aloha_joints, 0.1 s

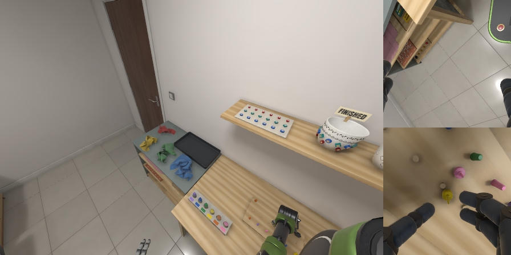R joints 52 1 74 -25 -44 -138, 315 -569 846, -1 4 -100, -17 98 5, 29, tips 0 -24 145, 12 23 147, -12 22 146. L joints -6 -56 137 0 -92 1, 166 211 1011, 48 -5 -88, -87 8 -48, 126, tips 0 75 145, 12 -74 147, -12 -74 147. Torso joints 829. Base. Camera 115 -4 1845, 76 -3 -65, -4 -100 0
[-0.105, -0.983, 2.397, 0.005, -1.610, 0.014, 1.00, 0.000, 0.075, 0.145, 0.012, -0.074, 0.147, -0.012, -0.074, 0.147, 0.906, 0.020, 1.289, -0.434, -0.766, -2.413, 0.23, 0.000, -0.024, 0.145, 0.012, 0.023, 0.147, -0.012, 0.022, 0.146, 0.829, 0.000, 0.000, 0.000]

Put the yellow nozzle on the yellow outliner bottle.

[-0.107, -0.983, 2.397, 0.005, -1.610, 0.016, 1.00, 0.000, 0.075, 0.145, 0.012, -0.074, 0.147, -0.012, -0.074, 0.147, 0.904, 0.036, 1.225, -0.457, -0.723, -2.381, 0.17, 0.000, -0.020, 0.145, 0.012, 0.018, 0.147, -0.012, 0.018, 0.146, 0.829, 0.000, 0.000, 0.000]
